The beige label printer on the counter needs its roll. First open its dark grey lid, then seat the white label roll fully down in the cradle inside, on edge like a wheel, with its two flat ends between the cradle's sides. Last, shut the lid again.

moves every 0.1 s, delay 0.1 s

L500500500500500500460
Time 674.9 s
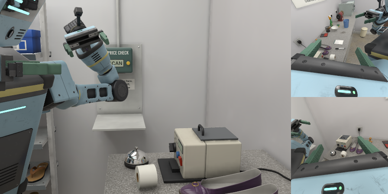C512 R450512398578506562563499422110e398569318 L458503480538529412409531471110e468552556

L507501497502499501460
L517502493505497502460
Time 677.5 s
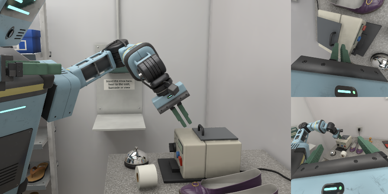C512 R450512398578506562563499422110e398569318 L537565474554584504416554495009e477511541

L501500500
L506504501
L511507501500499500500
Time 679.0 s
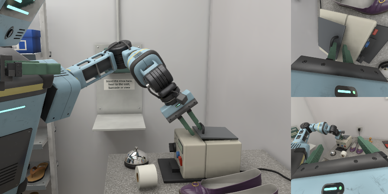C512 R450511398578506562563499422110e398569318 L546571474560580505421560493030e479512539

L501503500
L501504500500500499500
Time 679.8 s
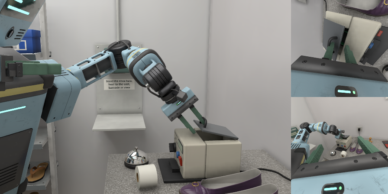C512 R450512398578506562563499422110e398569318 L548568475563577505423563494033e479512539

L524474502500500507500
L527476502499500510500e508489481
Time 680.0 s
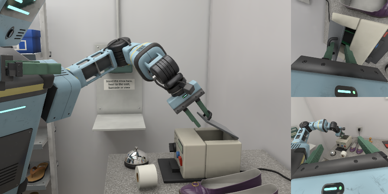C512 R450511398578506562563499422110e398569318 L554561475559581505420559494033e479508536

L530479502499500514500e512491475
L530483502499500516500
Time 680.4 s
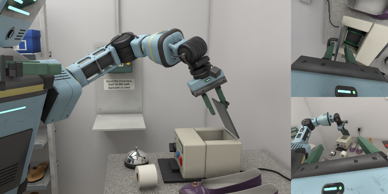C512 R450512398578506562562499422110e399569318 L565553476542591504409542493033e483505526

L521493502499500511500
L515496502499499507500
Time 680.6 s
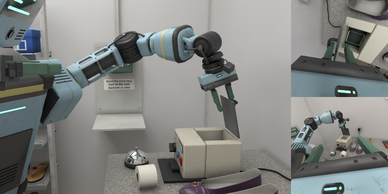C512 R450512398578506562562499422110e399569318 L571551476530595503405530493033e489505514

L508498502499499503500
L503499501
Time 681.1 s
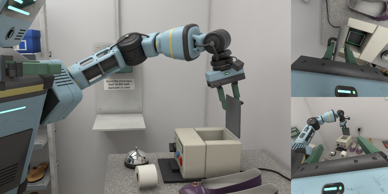C512 R450512398578506562563499422110e399569318 L573551476527596502404527492033e491506511

L497488500
L494482500
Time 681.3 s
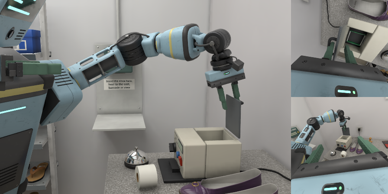C512 R450512398578506562563499422110e399569318 L573550476527596502404528492033e490506511

L490480499
L484480498499500501500
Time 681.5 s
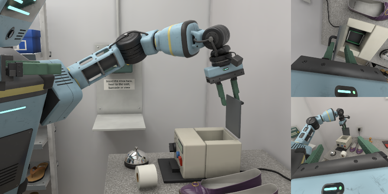C512 R450512398578506562563499422110e399569318 L571545476528596502404528492033e489503511

L477484497497500501540
L469493496495500501540
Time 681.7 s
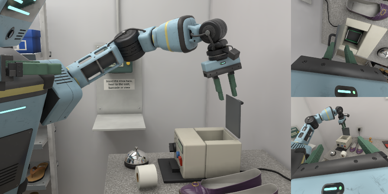C512 R450512398578506562563499422110e399569318 L567541476527596501404527491034e486501515

L463504495494499502533
L459515493492499503500e487510537
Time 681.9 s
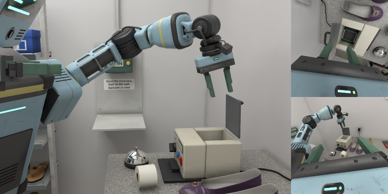C512 R450512398578506562563499422110e398569318 L560540475526596497404526490063e483501522

L457522491491499503500e488518539
L456526490490499503500
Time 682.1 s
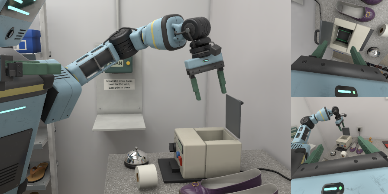C512 R450512398578506562563499422110e398569318 L553543474525597493404524488074e482502526

L456527490489499503500
L456527490489499503500
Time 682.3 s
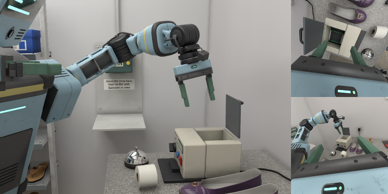C512 R450512398578506562563499422110e398569318 L542550471523596484403521486074e478509538

L457527490489499504500
L456528489488499504500
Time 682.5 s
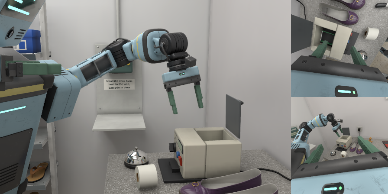C512 R450512398578506562563499422110e398569318 L532556469521595477403518483074e476516545

L457527490488499504500
L457527490488498504500
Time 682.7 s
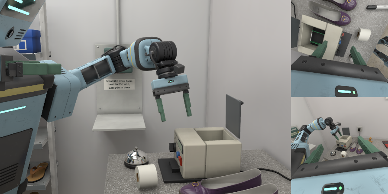C512 R450512398578506562563499422110e398569318 L525561467519594471403514482074e475520548

L458527490488498504500
L463527488488499503500
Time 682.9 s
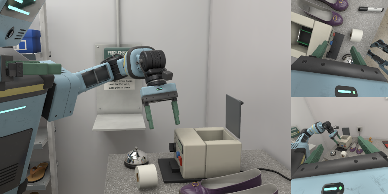C512 R450512398578506562563499422110e398569318 L516567465517591462403510479074e472530553

L469527487489499503500
L478528486492499503500
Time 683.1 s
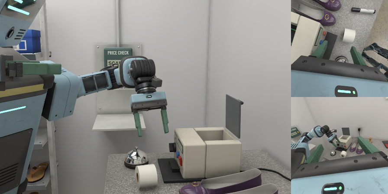C512 R450512398578506562563499422110e398569318 L506574461515587453403505478074e468545557

L487526485494500502500
L495522486496500501500
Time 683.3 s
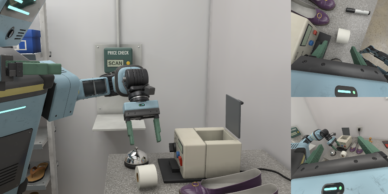C512 R450512398578506562563499422110e398569318 L502580458514584448403502477074e467547558

L499517489498500501500
L501509494499500501500
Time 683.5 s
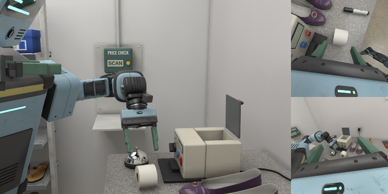C512 R450512398578506562563499422110e398569318 L501583456514583446403501477074e468547557

hold
hold
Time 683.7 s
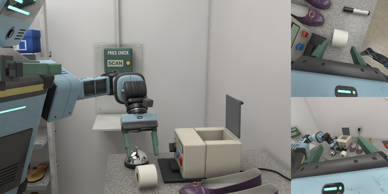C512 R450512398578506562563499422110e398569318 L501586454513583446403500477074e469544557

hold
L501505496
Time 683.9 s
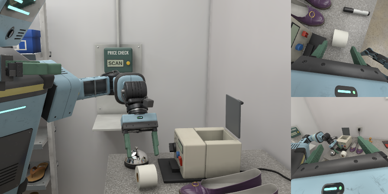C512 R450512398578506562563499422110e398569318 L501586454513583446403500477074e469544557

L502511491
L503516488500499500500
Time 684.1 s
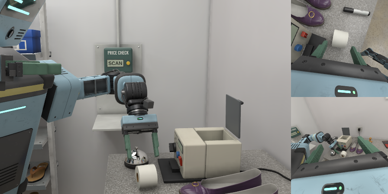C512 R450512398578506562563499422110e398569318 L502588453513583446403500477074e470541555

L503518487
L502518487e515480485
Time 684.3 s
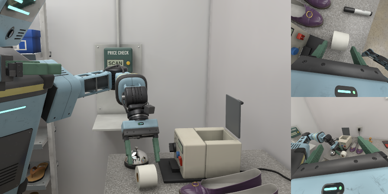C512 R450512398578506562563499422110e398569318 L502592450514583446403500476074e473534552

L502516489e513485486
L502513492
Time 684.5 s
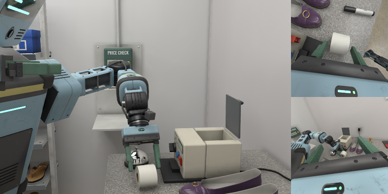C512 R450512398578506562563499422110e398569318 L503596447514583446403500476074e476531549

L501508494
L500504497
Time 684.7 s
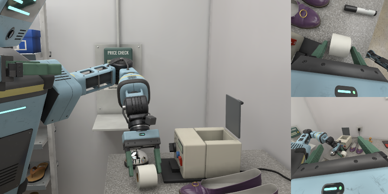C512 R450512398578506562563499422110e399569318 L503598446514583446403500476074e478529547

hold
hold
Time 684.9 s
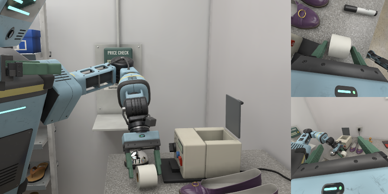C512 R450512398578506562563499422110e399569318 L503598446514583446403500476074e478529547

L500500500500500500470
hold
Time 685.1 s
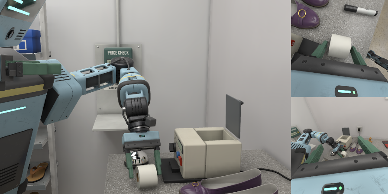C512 R450512398578506562563499422110e399569318 L503598446514583446403500475068e478529547

hold
hold
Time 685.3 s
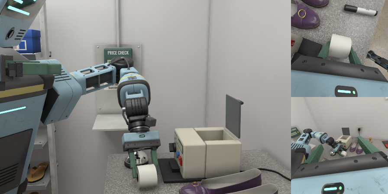C512 R450512398578506562563499422110e399569318 L503598446514583446403500475052e478529547

hold
hold
L500493501500499500500
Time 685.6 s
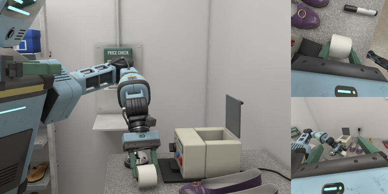C512 R450512398578506562563499422110e399569318 L503598446514583446403500475052e478529547

L501484501500497500490
L503475501500494500500
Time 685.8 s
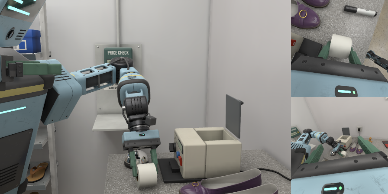C512 R450512398578506562563499422110e399569318 L504595446515583446404500473052e477529548

L505470502500490501500
L508465503500487501500
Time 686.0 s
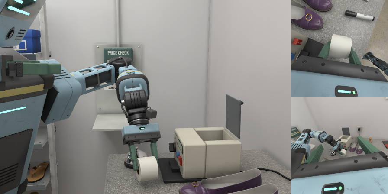C512 R450512398578506562563499422110e399569318 L504588446518583447406500467052e476528549

L510463504501484500500
L510462505501483500500
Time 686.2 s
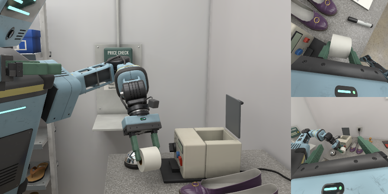C512 R450512398578506562563499422110e399569318 L507580447524583450410499456052e475526549

L511463506501482501500
L514466507501482501500
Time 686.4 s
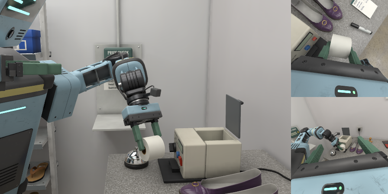C512 R450512398578506562563499422110e399569318 L509572449530584454417499444052e474522548

L518471508501482501500
L523477511501482501500
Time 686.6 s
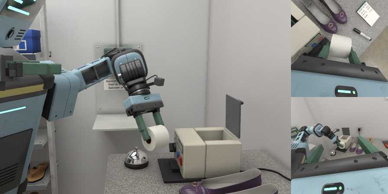C512 R450512398578506562563499422110e399569318 L511567450534584458423499436052e474520548

L528483514501481500500e501491496
L533490517501481500500e502495497
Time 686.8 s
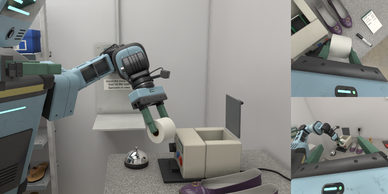C512 R450512398578506562563499422110e398569318 L518562453540585465435499424052e474515546

L536495518500482500500e502494495
L537497519500482501500e503493493
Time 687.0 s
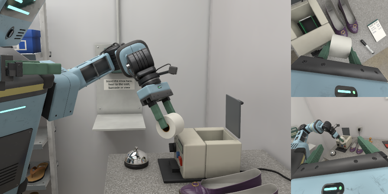C512 R450512398578506562563499422110e398569318 L524561456543585469444499417052e474515546

L537496519501482501500
L536496519501482500500
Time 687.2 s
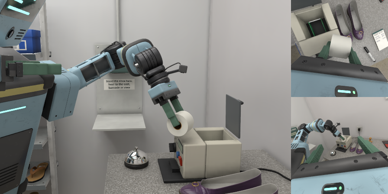C512 R450512398578506562563499422110e398569318 L534560461546586477458498409052e475512543

L536497519501481500500
L536499519501481500500
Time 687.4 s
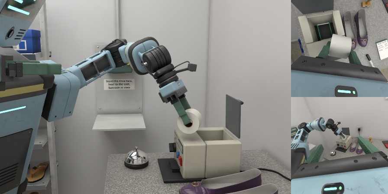C512 R450512398578506562563499422110e398569318 L542559466549586485472499404052e476510540

L534502517501482501500
L531506516501483501500
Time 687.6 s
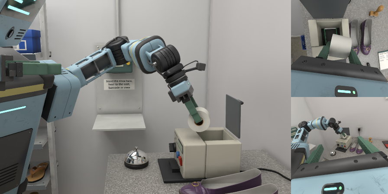C512 R450512398578506562563499422110e398569318 L549559470550586492485499401052e478507537

L528510515501485500500
L522511512500488500500
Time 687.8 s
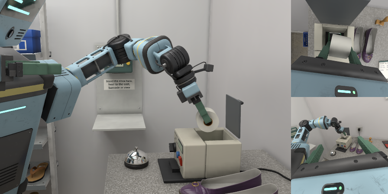C512 R450512398578506562563499422110e398569318 L556562473550587499497500400052e480506533

L516509509500490500500
L508505505
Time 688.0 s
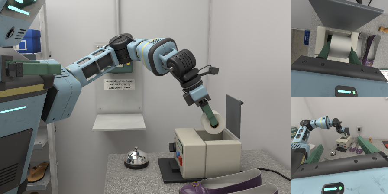C512 R450512398578506562563499422110e398569318 L560564475550587502505500400052e482506530

hold
hold
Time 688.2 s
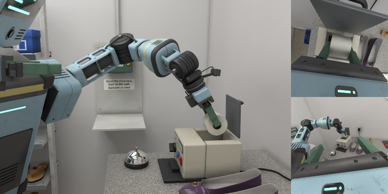C512 R450512398578506562563499422110e398569318 L560564475550587503506500400052e482506530

L500499500
L500501500
L500508500500499500500
